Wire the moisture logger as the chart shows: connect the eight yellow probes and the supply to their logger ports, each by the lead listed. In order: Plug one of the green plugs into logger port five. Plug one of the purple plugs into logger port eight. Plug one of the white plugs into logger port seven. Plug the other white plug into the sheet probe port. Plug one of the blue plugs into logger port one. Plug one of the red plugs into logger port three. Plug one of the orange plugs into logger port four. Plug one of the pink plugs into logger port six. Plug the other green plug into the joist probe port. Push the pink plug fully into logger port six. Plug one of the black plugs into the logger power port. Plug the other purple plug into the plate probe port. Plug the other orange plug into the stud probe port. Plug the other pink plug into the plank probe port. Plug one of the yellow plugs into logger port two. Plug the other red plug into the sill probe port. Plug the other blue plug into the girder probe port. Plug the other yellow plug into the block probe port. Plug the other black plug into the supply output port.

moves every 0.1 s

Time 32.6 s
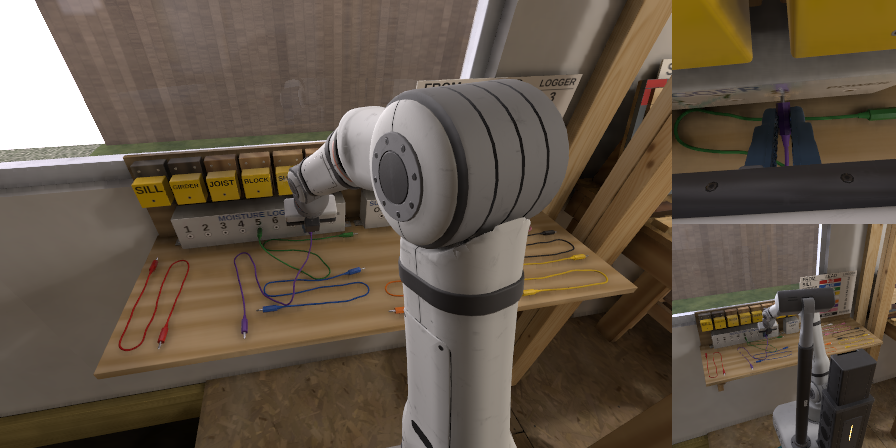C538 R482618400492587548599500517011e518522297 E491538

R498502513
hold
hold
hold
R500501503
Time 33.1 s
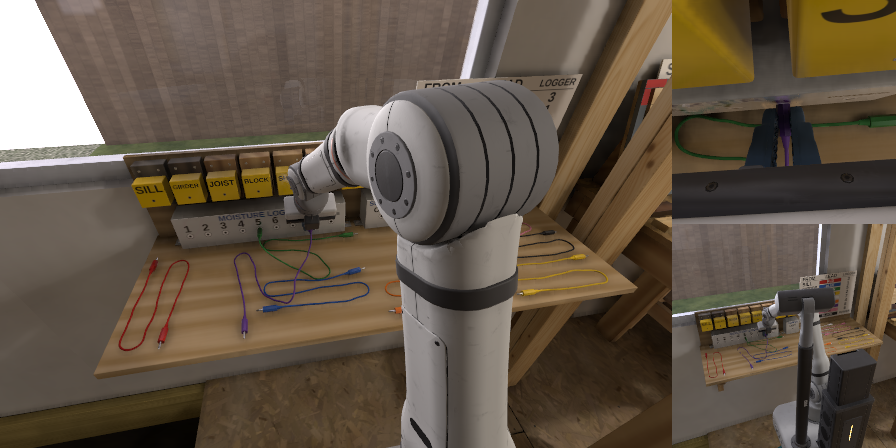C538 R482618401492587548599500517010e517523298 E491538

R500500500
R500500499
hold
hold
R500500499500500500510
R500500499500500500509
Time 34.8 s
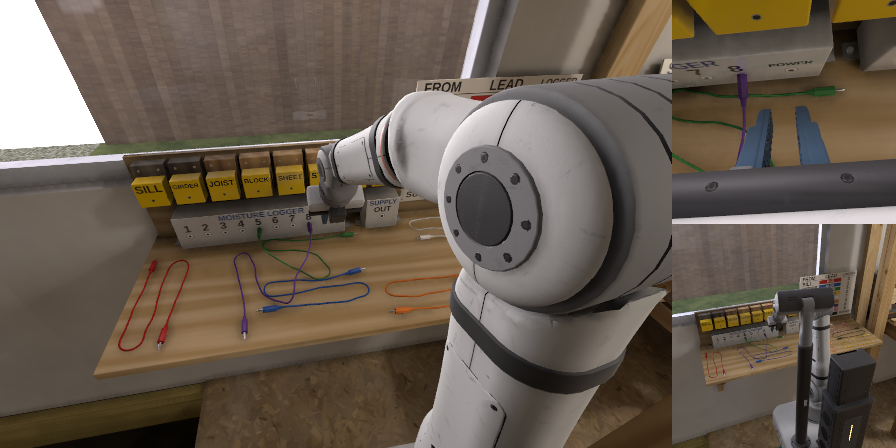C538 R499605392491586550599500517019e525519281 E491538

R560485505
R561488509
R561491512
R561493514500501499500
R561495516
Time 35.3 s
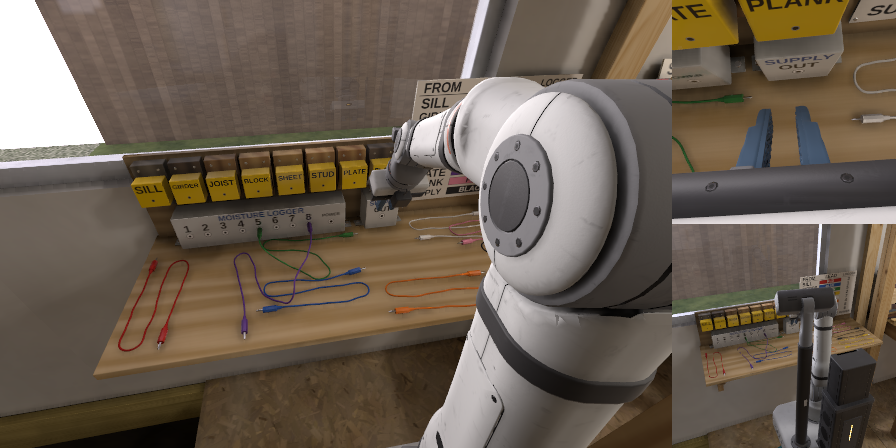C538 R531599397491587549599501516019e530518279 E491538

R561496517
R561497518
R560499519
R560501520
R559504520
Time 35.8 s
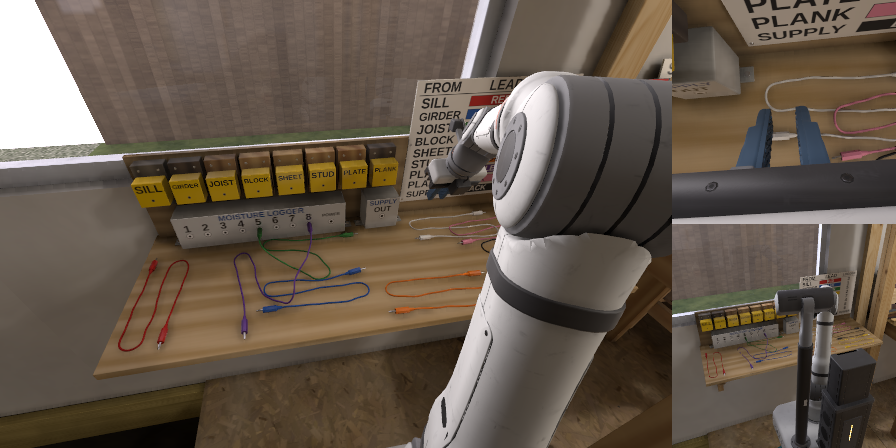C538 R563599406491587549599500516019e537521291 E491538

R559506521
R557509522
R556513523
R550517522
R540522520
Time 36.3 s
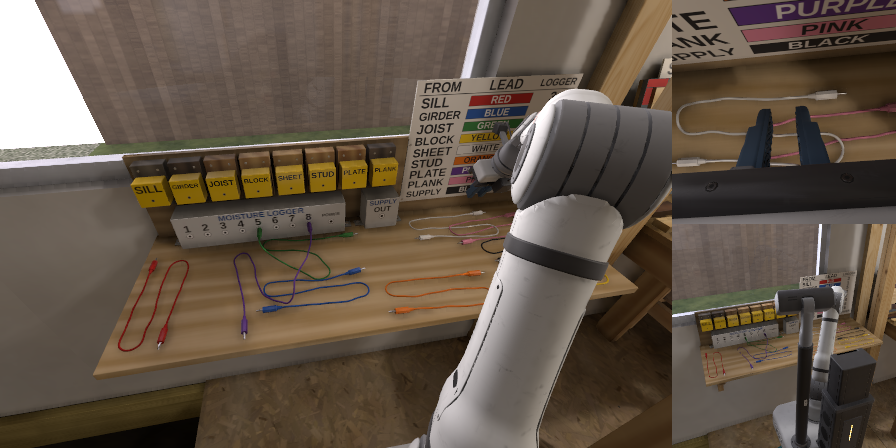C538 R592606417491587549599501516019e551529309 E491538

R527524516
R514523512
R505517508
hold
hold
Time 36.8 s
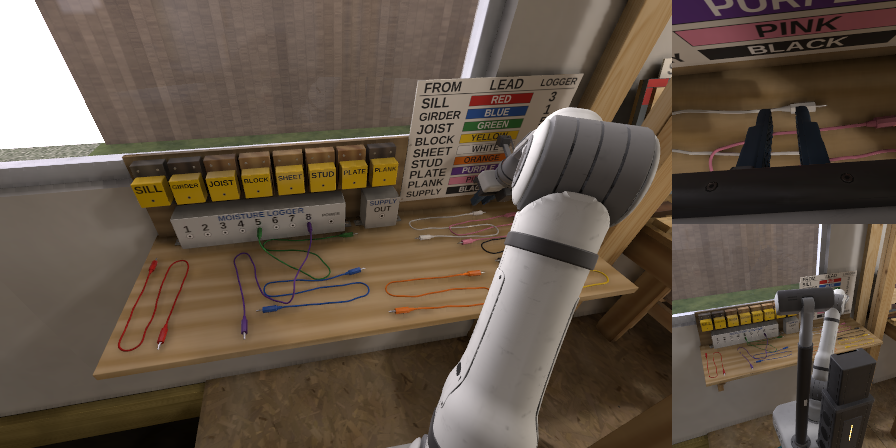C538 R597614422492587549599500516019e557535316 E491538

hold
hold
R497508506500500500480
R493516512
R492522515
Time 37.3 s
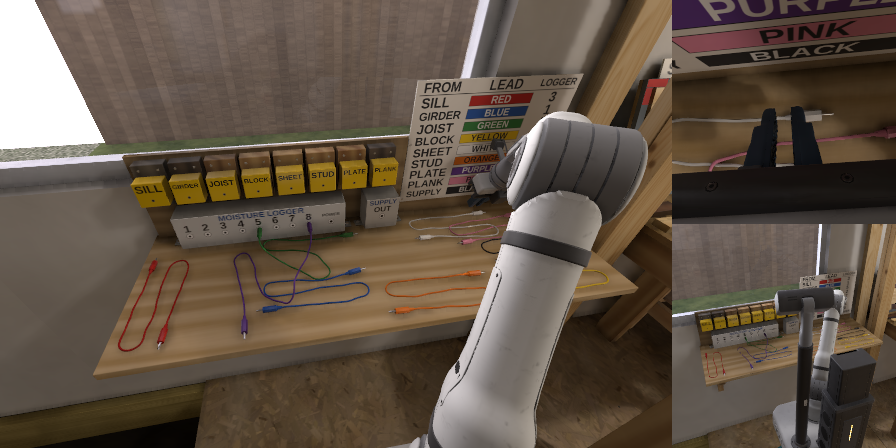C538 R595619425492587549599500516007e558536319 E491538

R493522513
R496519510
R498515505
R501508494
R502503484
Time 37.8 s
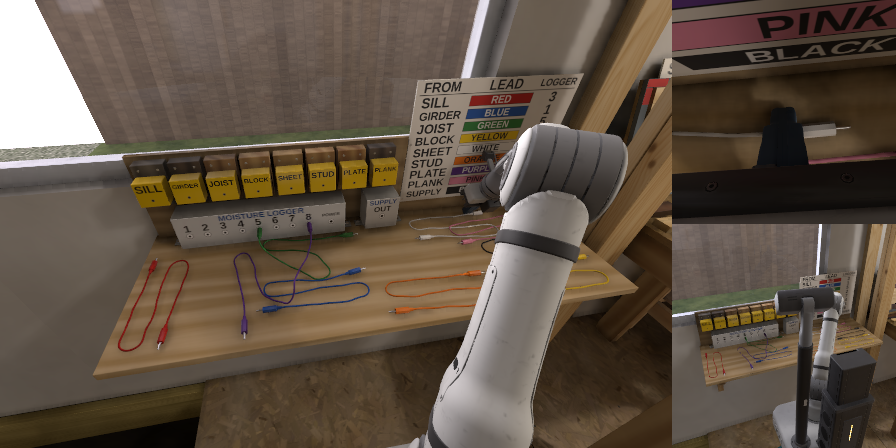C538 R594626426492587549599500516000e558539323 E491538

R504500478
R504499477
R504498477
R504495479
R503488486
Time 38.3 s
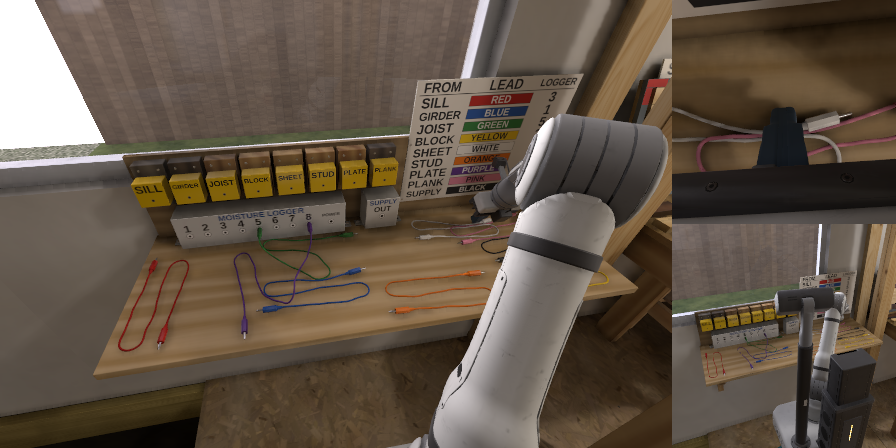C538 R596625415492587549599500516000e558534315 E491538

R501480494
R499476499
R500477500
R500486500
R500495500
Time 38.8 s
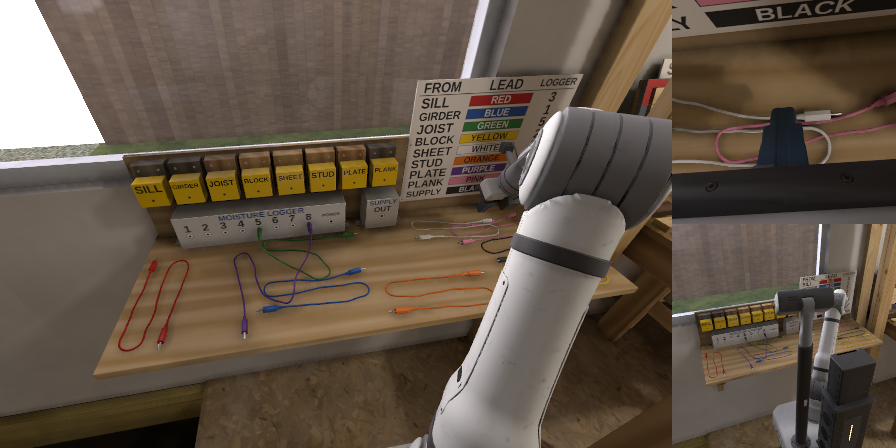C538 R596615414492587549599500516000e556531311 E491538

hold
hold
R500495500500510500520
R501491499500520500500
R500489498500524500500
R501490498500525500500
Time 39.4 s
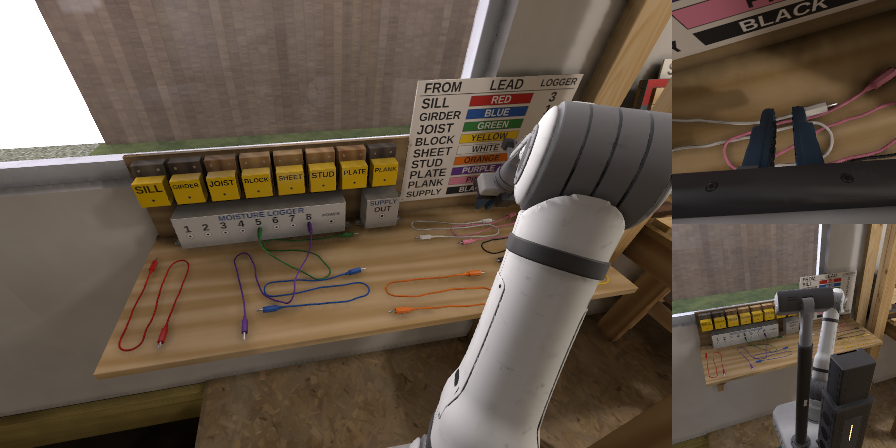C538 R596612414503587550600500493018e552529309 E491538

R501490497500526500500
R500491496500526500500
R499493496500526500500
R497495496500526500500
R499500495500526500500
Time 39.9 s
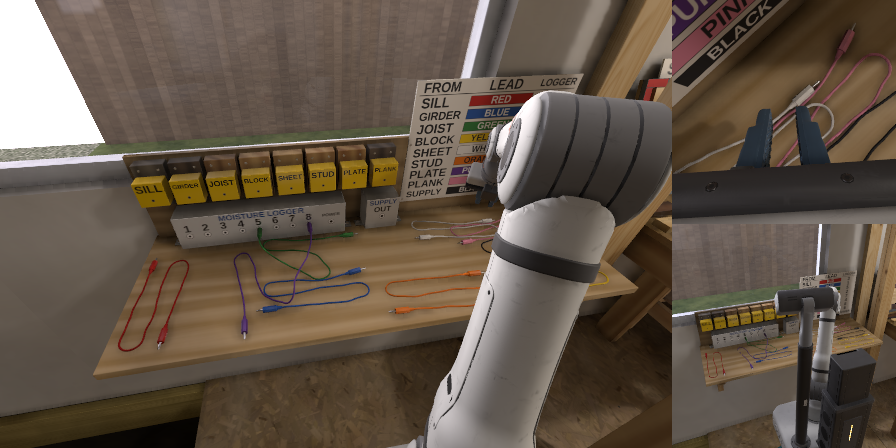C538 R596608412526587543585500448020e546527306 E491538

R501507496500526500500
R502511497499527500500
R503510498500526500500
R504510499500524500500
R505510499500521501500
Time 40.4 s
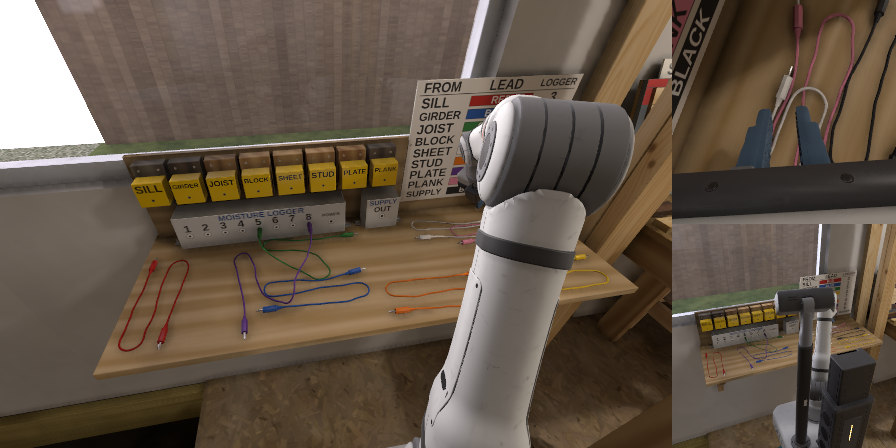C538 R597612411543586526553500415020e544530313 E491538

R503507499500513500500
R501502499500505500500
hold
R500500500
R501501501500502500497
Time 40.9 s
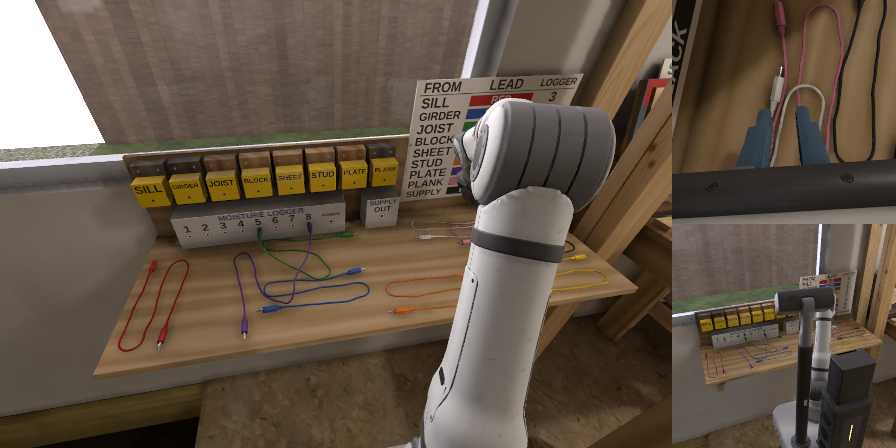C538 R598614411545587521542500409020e544531315 E491538

R505507506503509501500
R510515512505517502500
R513520513505519502500
R513521510505516501500
R511517505503509500500
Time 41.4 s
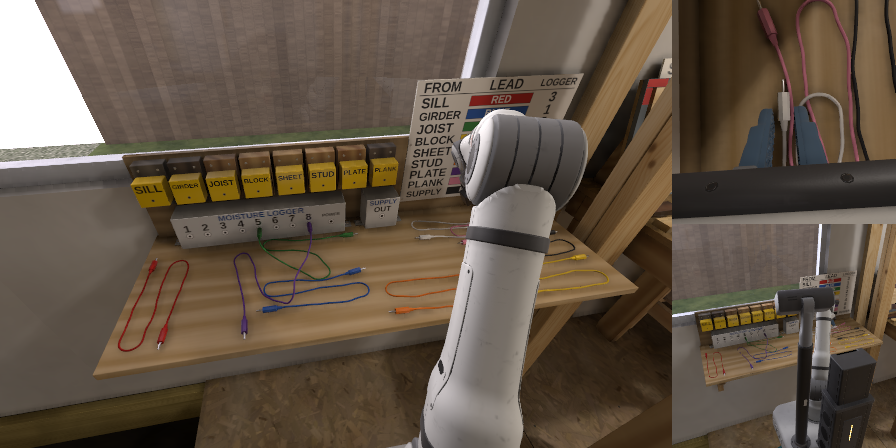C538 R603622415548586515518507402017e548537324 E491538

R508514503
R505508501
hold
hold
hold
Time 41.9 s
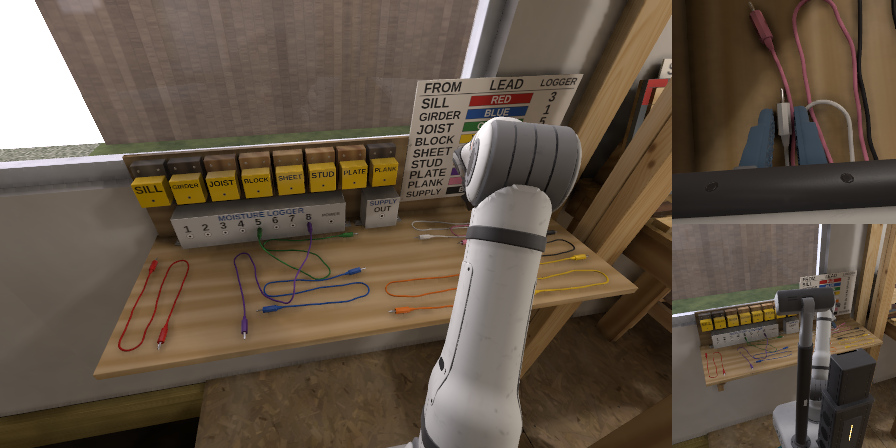C538 R605625416549586515515508402017e549539326 E491538

hold
R500501501500500500483
hold
hold
R500500500
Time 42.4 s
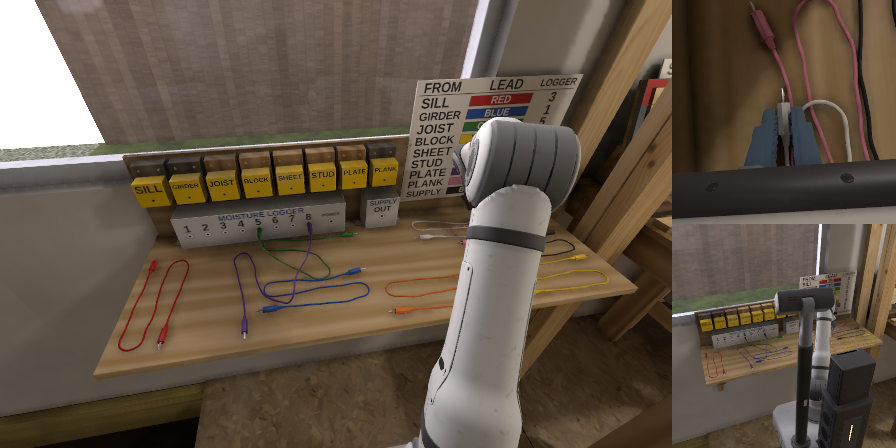C538 R605625416549586515515508401011e549539327 E491538

R497500500
R491498498
R485494497
R482486497
R484481497
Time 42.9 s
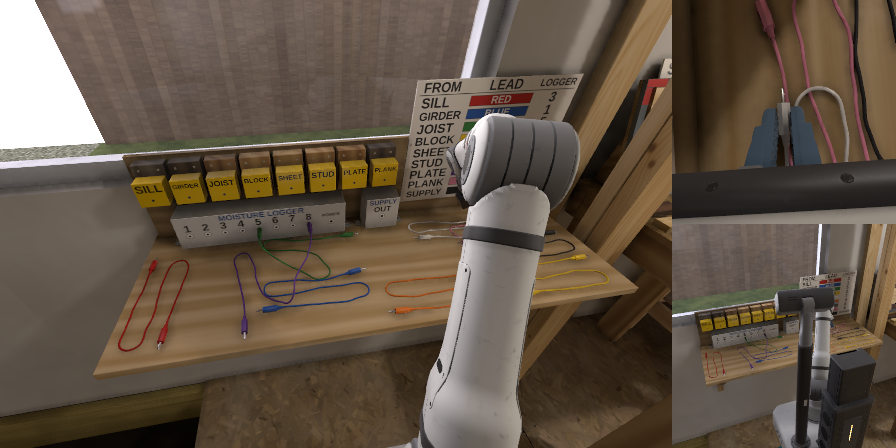C538 R600623415549586515515508402011e546537324 E491538

R489478497
R494480498
hold
R499497500
hold
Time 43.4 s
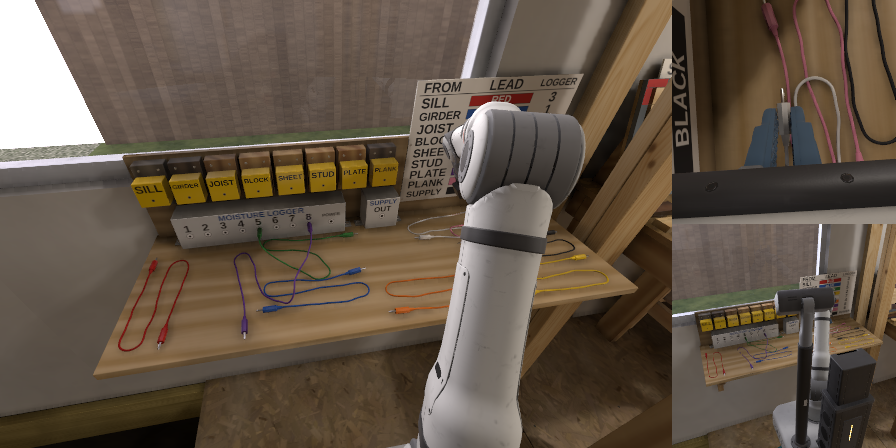C538 R597615415549586515515508402011e544534321 E491538

hold
R495490499500495500500
R488480497500488500500
R476474492499482500500
R466476488499478500500
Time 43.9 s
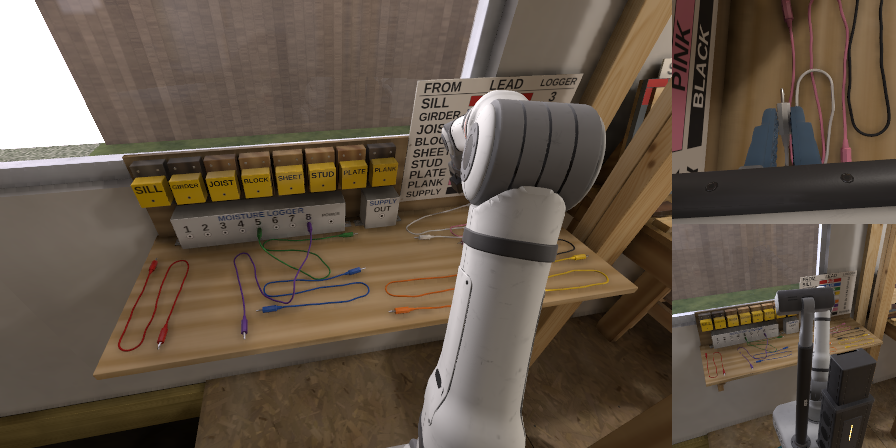C538 R589607413545586523534507406011e542530315 E491538

R458481485499475500500
R453486483499474500500
R451491484499474499500
R451494483499474499500
R450496483498473500500
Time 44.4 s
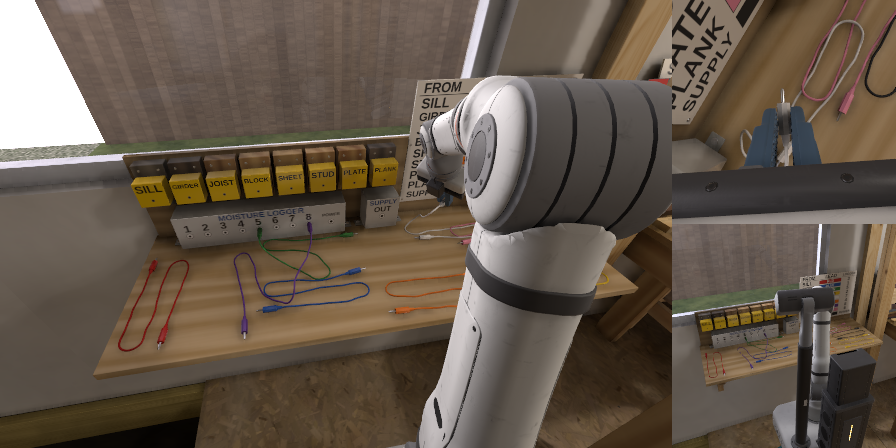C538 R564602404531586540574505433011e534521295 E491538

R450497483498473500500
R449499484499474499500
R449500483500474499500
R449502483499473499500
R449503484499473499500
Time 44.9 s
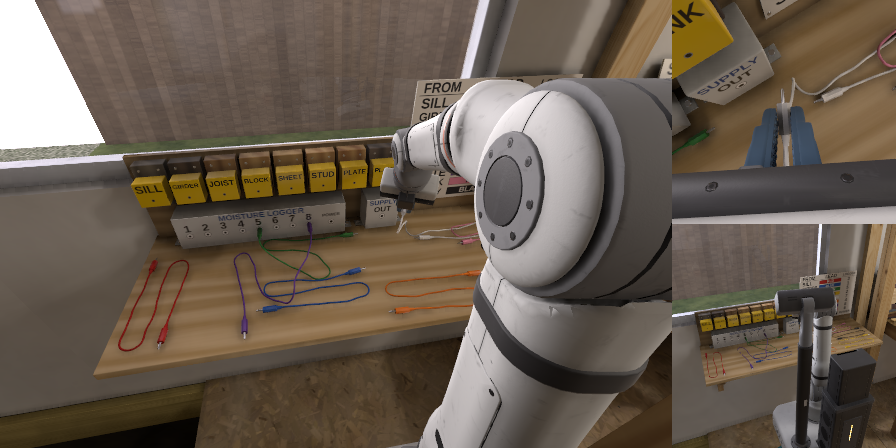C538 R537602395511587549597501476011e530518281 E491538

R448504485499474499500
R448504484500474500500
R446505484500478500500
R444507484500483500500
R440510485499490500500
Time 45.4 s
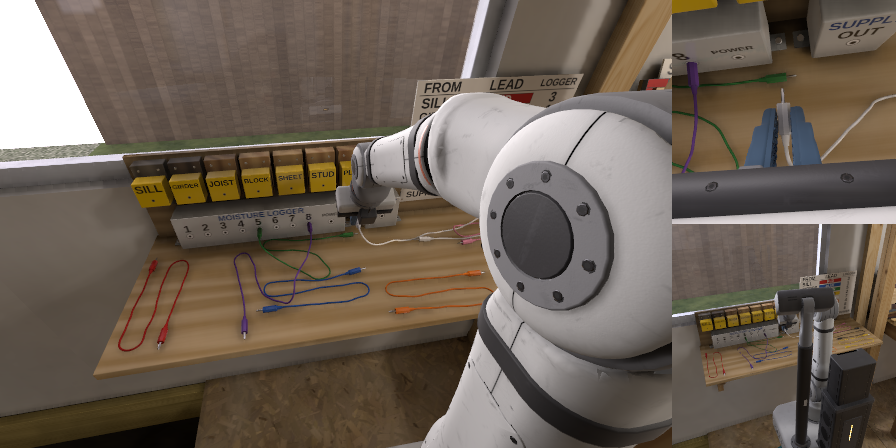C538 R508605387493587550599499515011e528518274 E491538

R439512486
R438515489
R440518494
R447520503
R458521512
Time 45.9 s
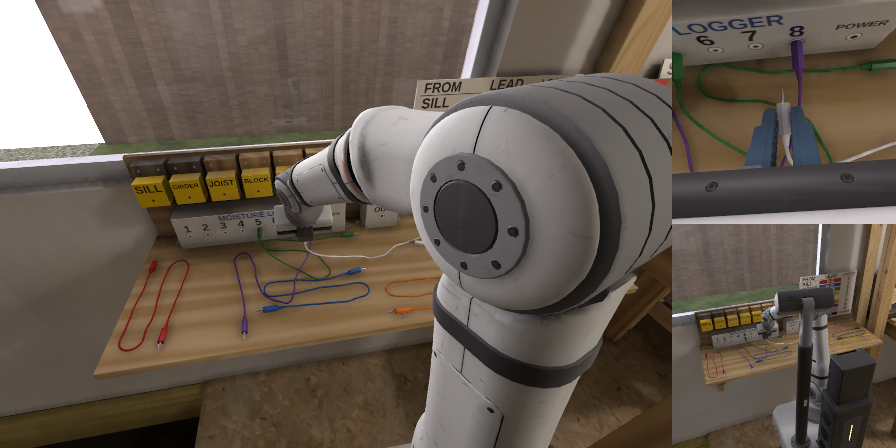C538 R478613385493587549599499516011e522519282 E491538

R474516519
R487510521
R496504513
hold
R501499500
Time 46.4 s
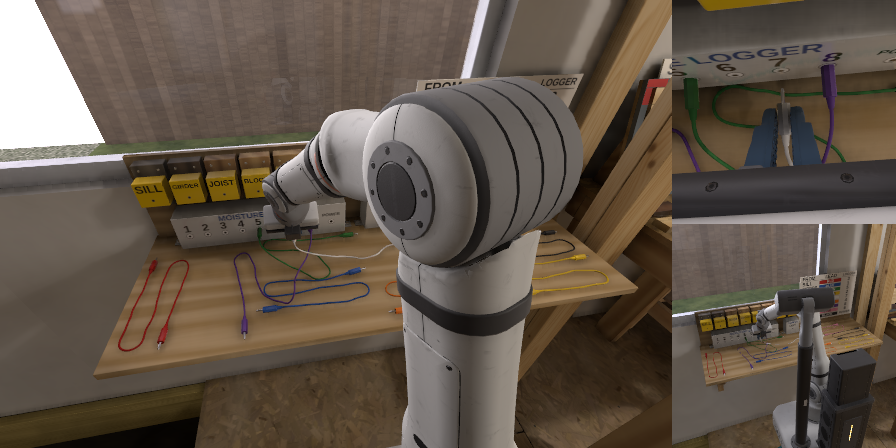C538 R473617391492587549599500516011e516521291 E491538

hold
R500500501
R499499504
R499499508
R499499509
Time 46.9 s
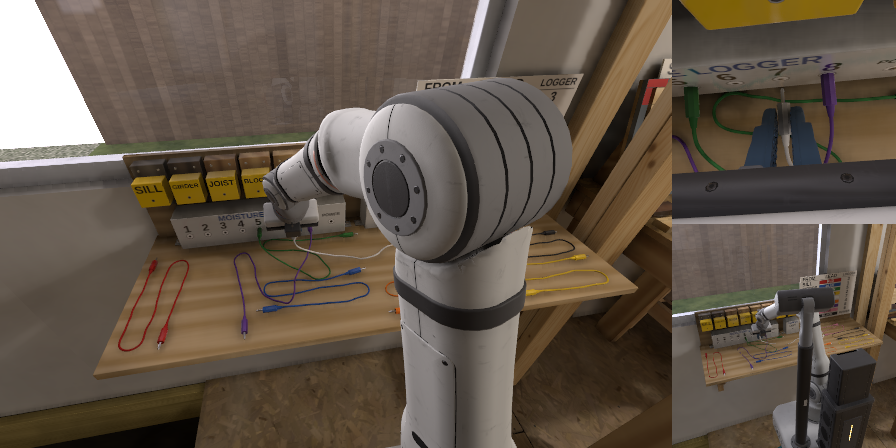C538 R473617394492587549599500516011e516522292 E491538

R499499508
R499499506
R499500506
R499500507
R499501510
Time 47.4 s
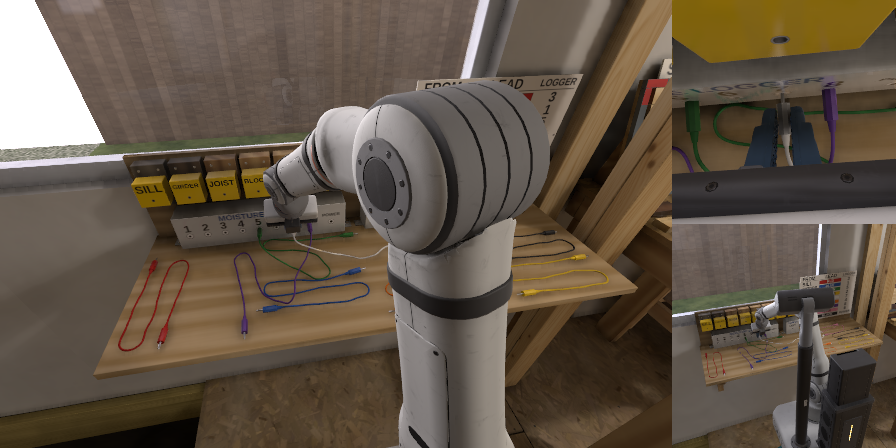C538 R472617397492587549599500516011e515522295 E491538

R498501512
R498501513
R498501513
hold
hold
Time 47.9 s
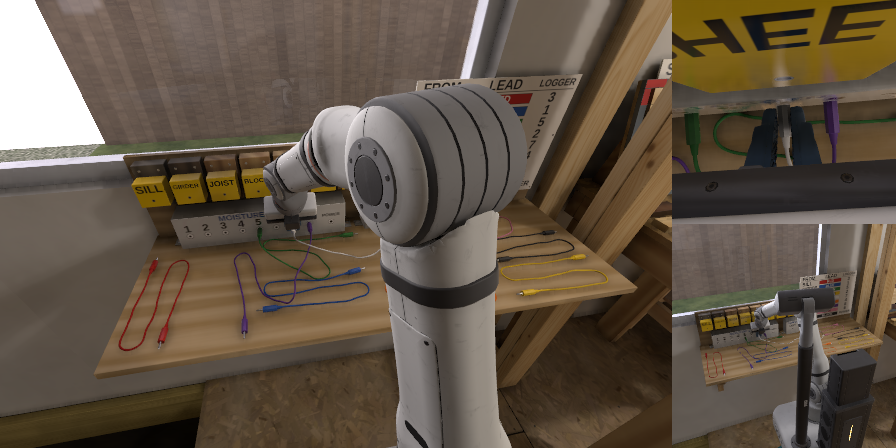C538 R472617400493588547599500516011e514524299 E491538

R500499503
R501498500
R501498499
hold
hold
R501499499500500500510
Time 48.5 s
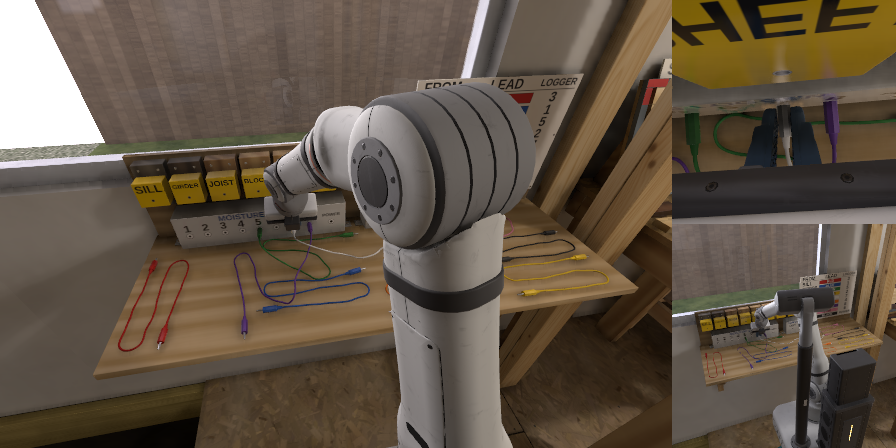C538 R472617399492587549599500516011e514523297 E491538

R501499499500500500509
hold
hold
R500495496
R501487489500499500500
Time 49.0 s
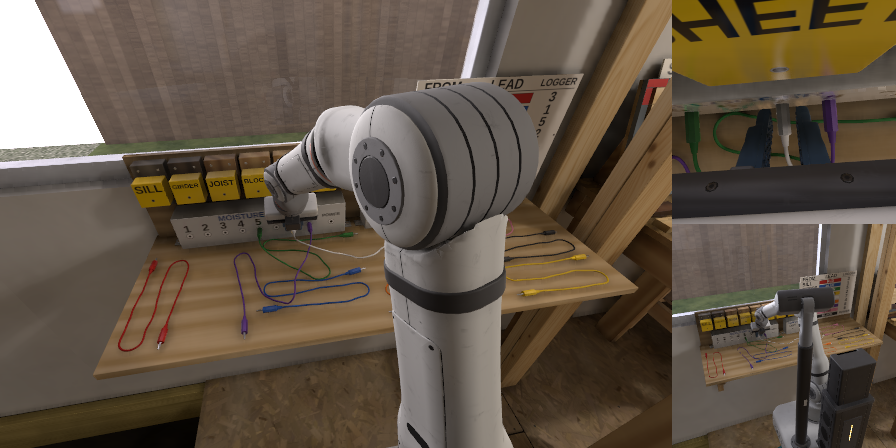C538 R472616398492587549599500516020e515523296 E491538

R509478482501494500500
R520474478501488500500
R534473480500483500500
R546476487499480500500
R554479495500478500500
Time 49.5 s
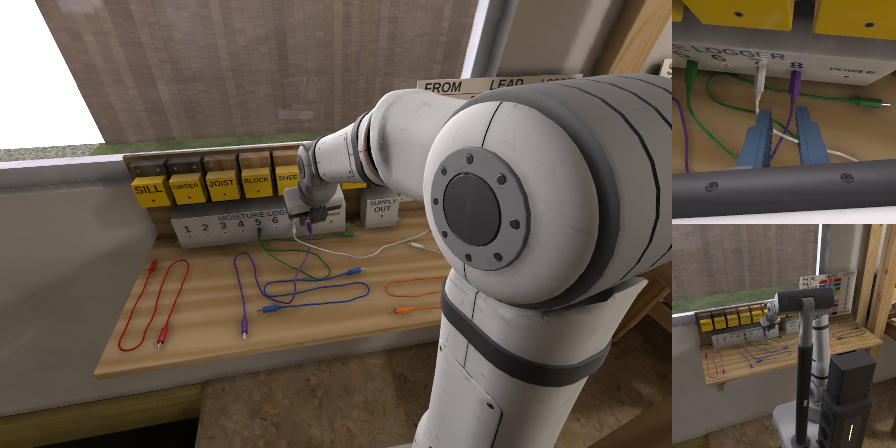C538 R485604389481587546592500538020e525518281 E491538

R558483501500477499500
R559485504500477499500
R560488506500476500500
R561490507501476500500
R562492509500477499500
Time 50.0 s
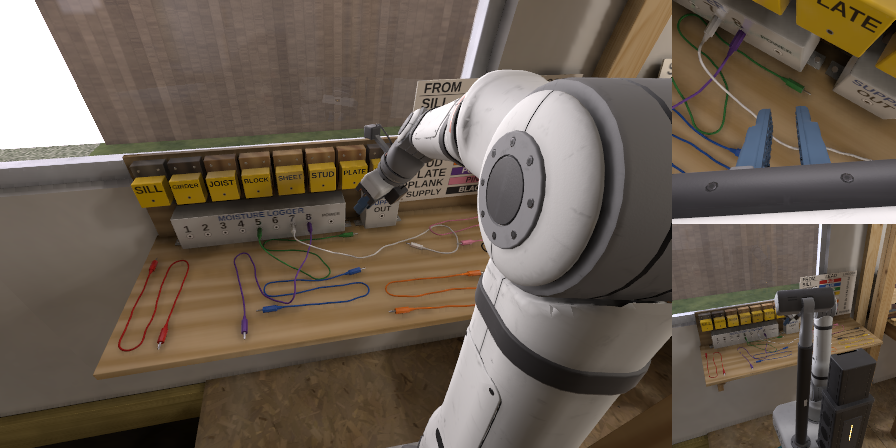C538 R517596390463586534568500573020e531519282 E491538

R562494510500477499500
R562497511500477499500
R563499512500477499500
R563501512500477499500
R563505513500477499500
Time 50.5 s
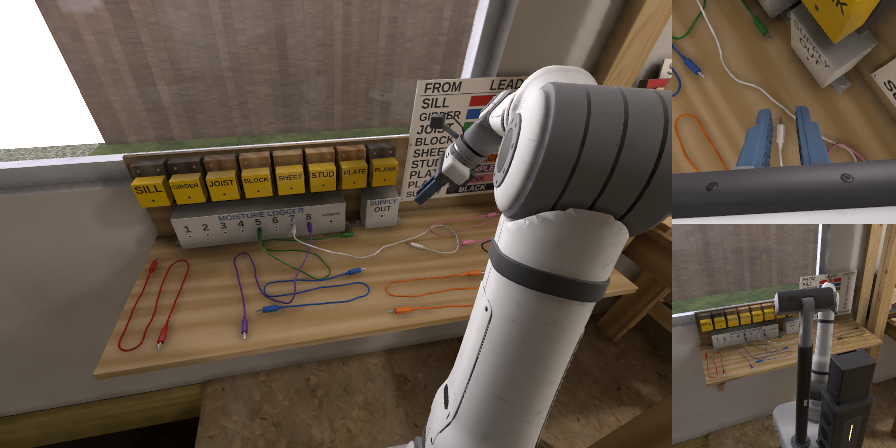C538 R550594395452586516532500595020e543525302 E491538

R562509513500477499500
R557515512500478499500
R547522510500480499500
R532526508500483499500
R515527504500488500500
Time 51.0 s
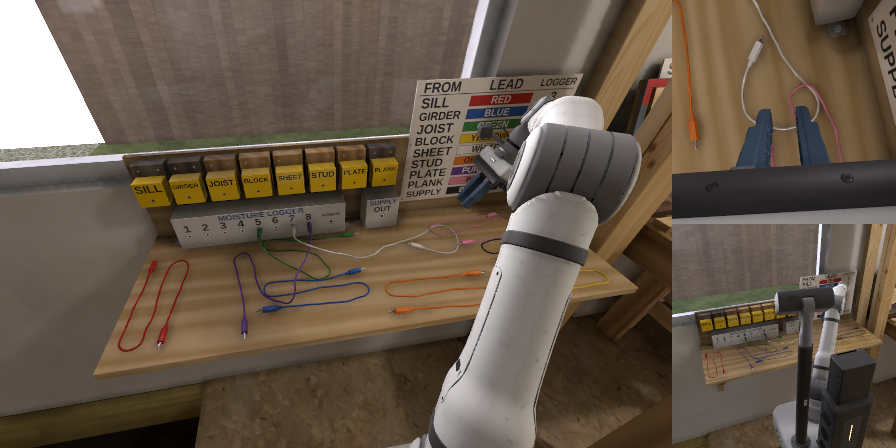C538 R577602401450587497494500600020e560540322 E491538

R503521501500493500500
R499510499500497499500
hold
R500500500
hold
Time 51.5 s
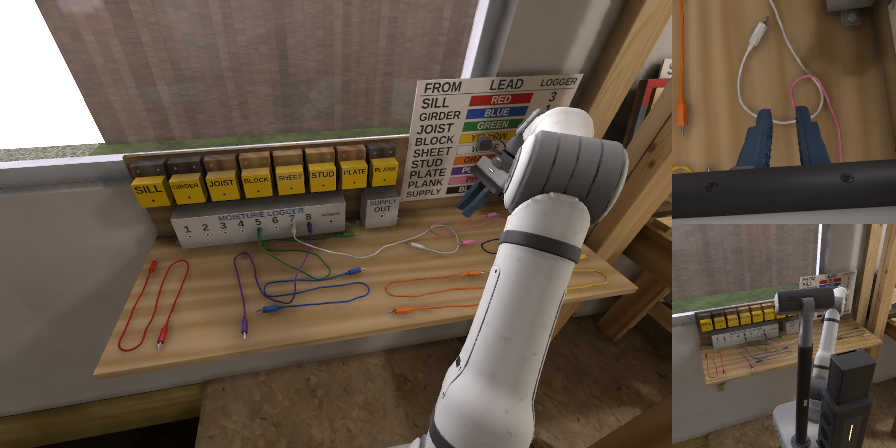C538 R578608401451587494488500599020e561542325 E491538

R497499498500502500500
R491497493500506500500
R484496488500512500500
R479496483500517500500
R476497480500519500500
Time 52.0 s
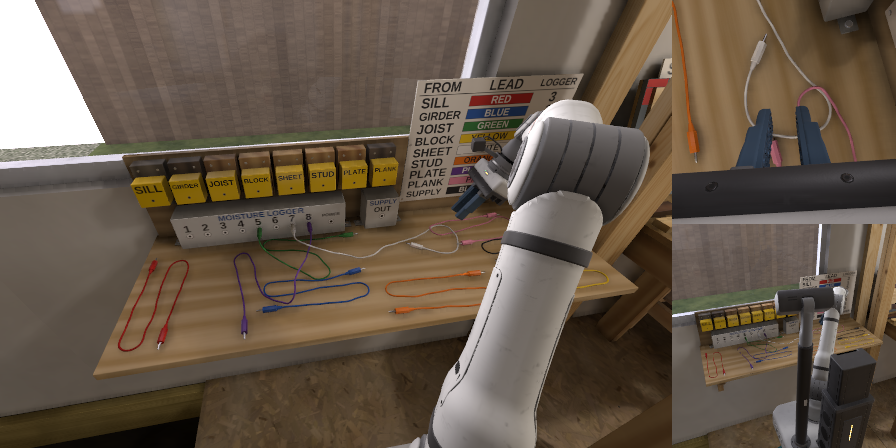C538 R571607396450587502504500600020e556534316 E491538

R474499478500521500500
R475504480499521500500
R477510482499520500500
R481515488500518500500
R487516494500514500500
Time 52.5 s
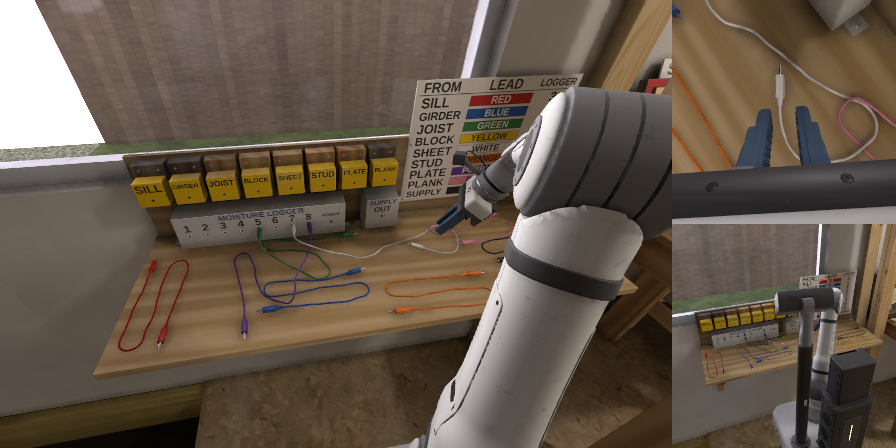C538 R559611387455587520539500592020e546524299 E491538

R493513499500509500500
hold
hold
hold
R500500500
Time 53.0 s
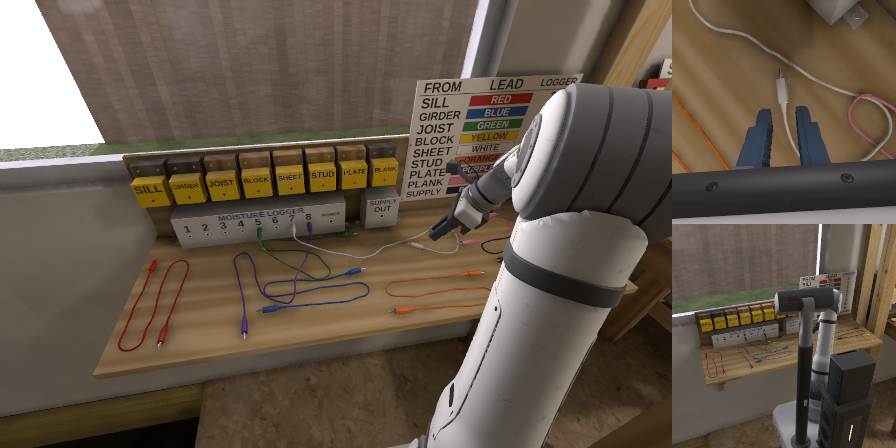C538 R557614387456587523547500588020e545524298 E491538

R497505501
R492514503
R488521505500499500500
R487524506
R489522505
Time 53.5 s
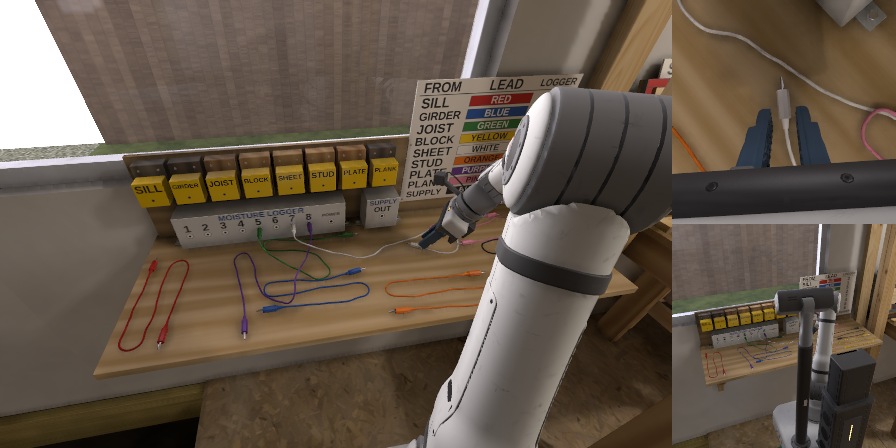C538 R552623389456587523546500589020e545525302 E491538

R491517504
R494511503
R498505501
hold
hold
R499501500500500500480
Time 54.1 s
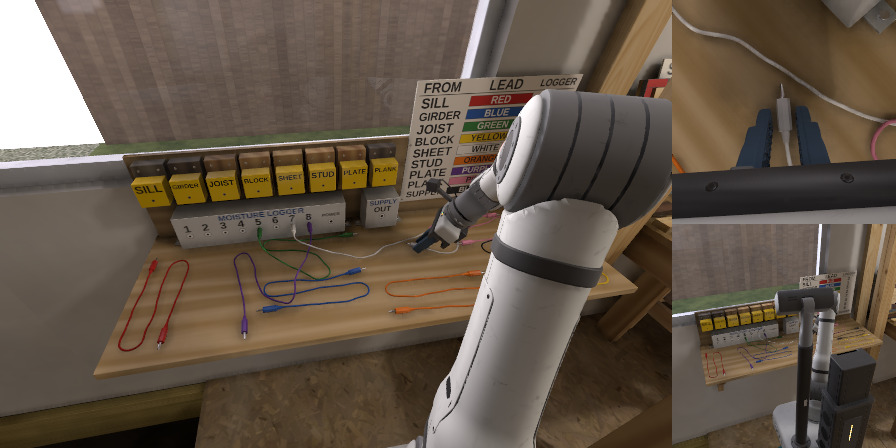C538 R550627390456587523546500589020e545526305 E491538

hold
hold
hold
R505500498
R514497494
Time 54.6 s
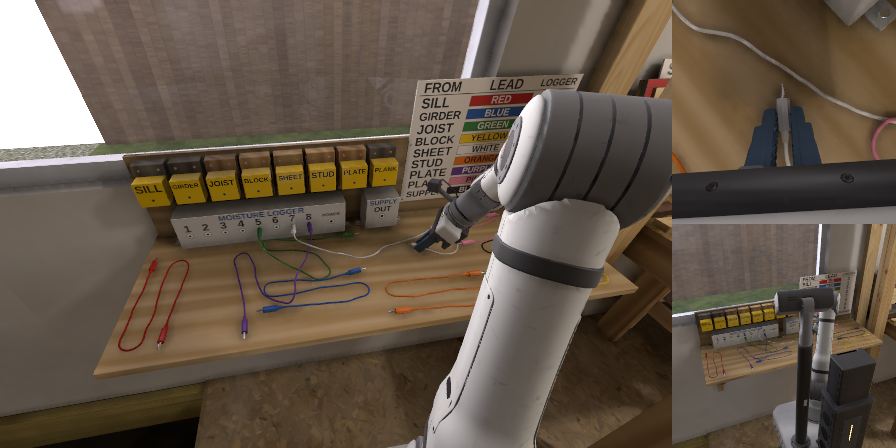C538 R551627389456587523546500589011e545526304 E491538

R516488490500502500500
R507472490500507500500
R490462489500512500500
R471460487500514500500
R456464486500515500500
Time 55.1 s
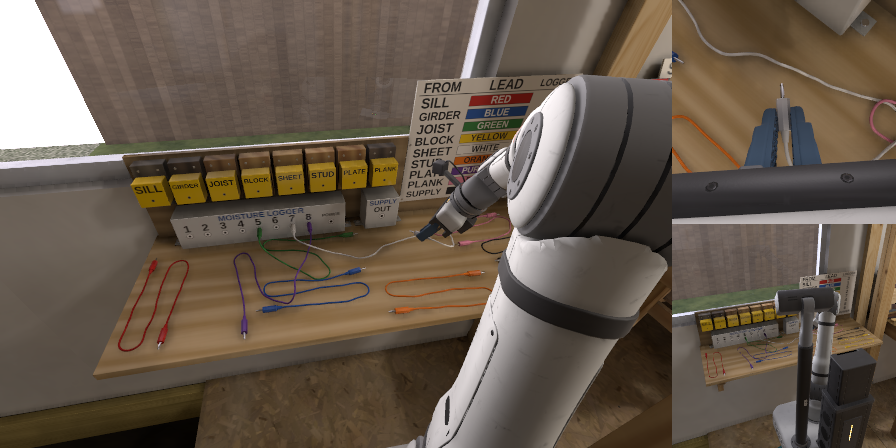C538 R547611383461587531561499579011e539521290 E491538

R448469487500516500500
R445475488500516501500
R444479489499516501500
R443481490499516501500
R441483492500516501500
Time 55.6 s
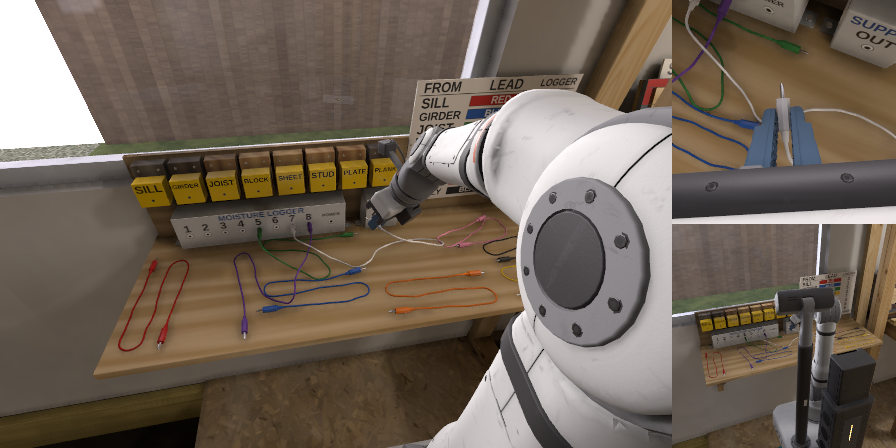C538 R517599378472587541582499557011e529518267 E491538

R441485494500516501500
R440487497500516501500
R440489502500516501500
R440490508499516501500
R446492515499515501500
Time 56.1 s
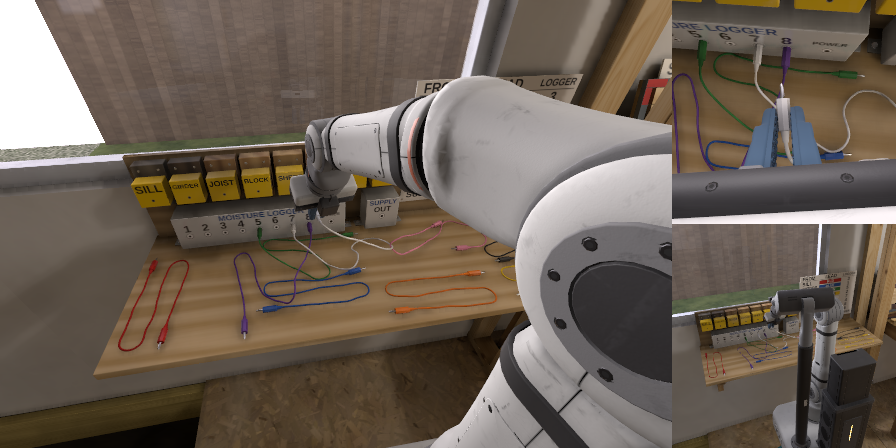C538 R485592379485587547595499531011e530518267 E491538

R457495523500513501500
R470497528500511501500
R484499527500508500500
R493500520500504500500
R498500510
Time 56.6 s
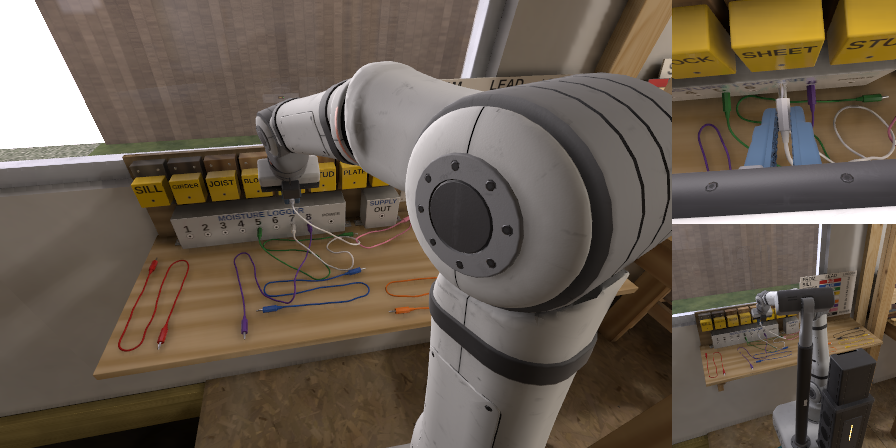C538 R474591391492587549599500516011e522519282 E491538

R500499503
hold
hold
R500500504
R500499507
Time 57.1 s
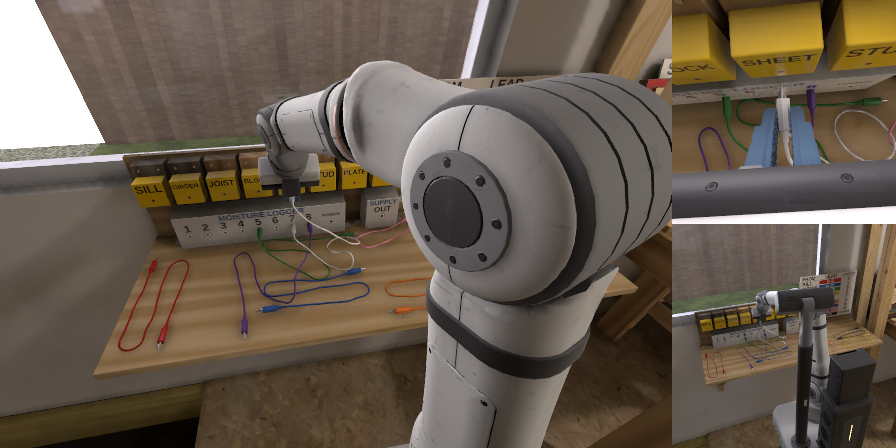C538 R474591393492587549599500516011e521519283 E491538

R500499508
R500499507
R499499506
R499500506
R499500508
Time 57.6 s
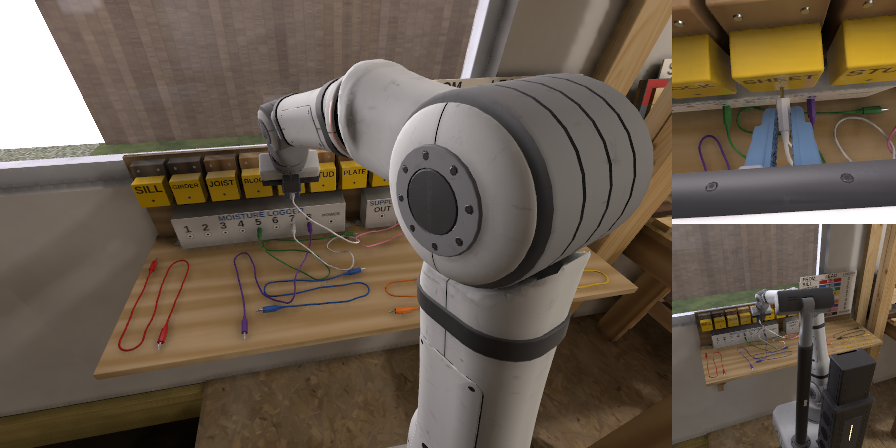C538 R474591396492587549599500517011e520520286 E491538

R499501510
R499502512501501500500
R499502512
R499502511
hold
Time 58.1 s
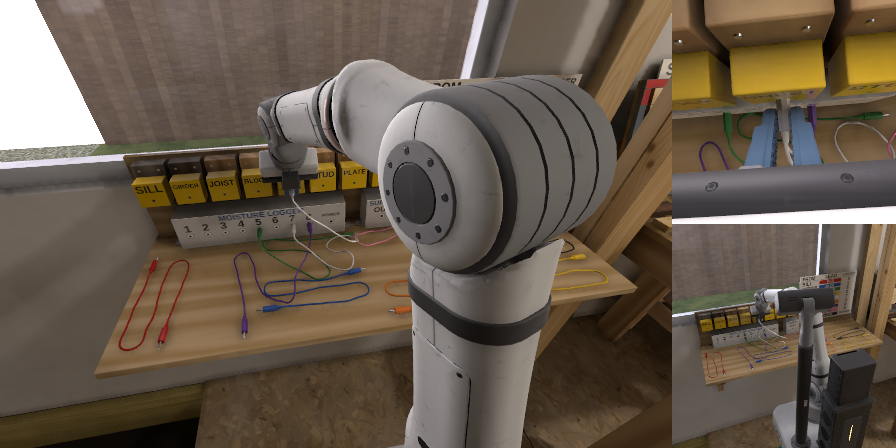C538 R473591399492587548599500516011e519520290 E491538

hold
R501501503
R501500499
R501500498
hold
hold
